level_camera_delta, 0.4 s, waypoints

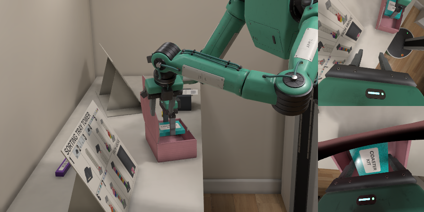R 17 722 1777, 1 100 1, -22 -1 97, 98. L -9 541 1477, -9 92 37, 96 -2 29, 50. Base. Camera 812, -1 34 94, 100 3 0

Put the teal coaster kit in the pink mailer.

R500562498499500500497 L499500501500500500500 B500500500
